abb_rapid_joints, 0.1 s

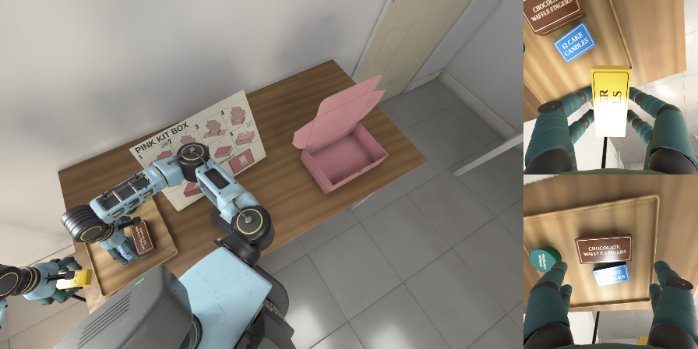R joints 78 19 -75 104 79 -101 -69, 414 0 112, 4 3 -100, -87 49 -1, 112, tips 19 -66 131, 19 66 131, -19 66 131, -19 -66 131. L joints 79 47 -69 112 87 -104 17, 439 166 144, 2 -1 -100, -69 72 -2, 39, tips 19 27 130, 19 -28 131, -19 -28 131, -19 27 131. Torso joints 632. Base. Camera -6 -144 898, 23 -34 -91, -81 -58 1
T_ROB_R: MoveAbsJ [77.7,18.9,-75.4,103.6,79.0,-100.5,-69.0], vmax, fine, tool0;
T_ROB_R: g_MoveTo 111.7;
T_ROB_R: Set_thumb [18.5,-66.2,131.0];
T_ROB_R: Set_index [18.6,66.1,131.1];
T_ROB_R: Set_middle [-18.6,65.7,131.3];
T_ROB_R: Set_ring [-18.6,-66.2,130.8];
T_ROB_L: MoveAbsJ [78.9,47.0,-69.0,112.2,86.6,-103.5,17.0], vmax, fine, tool0;
T_ROB_L: g_MoveTo 38.5;
T_ROB_L: Set_thumb [18.5,27.1,130.3];
T_ROB_L: Set_index [18.6,-27.6,130.8];
T_ROB_L: Set_middle [-18.6,-27.5,130.9];
T_ROB_L: Set_ring [-18.6,27.2,130.9];
Set_torso [631.6];
Set_base [0.0,0.0,0.0];

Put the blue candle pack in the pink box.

T_ROB_R: MoveAbsJ [78.2,7.8,-79.3,87.5,77.6,-98.4,-85.6], vmax, fine, tool0;
T_ROB_R: Set_thumb [18.5,-66.0,131.1];
T_ROB_R: Set_index [18.6,66.3,131.4];
T_ROB_R: Set_middle [-18.6,66.4,131.1];
T_ROB_R: Set_ring [-18.6,-66.1,130.8];
T_ROB_L: MoveAbsJ [78.1,57.9,-65.6,122.8,92.1,-105.3,-1.4], vmax, fine, tool0;
T_ROB_L: g_MoveTo 23.8;
T_ROB_L: Set_thumb [18.5,19.9,128.8];
T_ROB_L: Set_index [18.6,-15.4,128.1];
T_ROB_L: Set_middle [-18.6,-15.5,128.3];
T_ROB_L: Set_ring [-18.6,15.2,128.3];
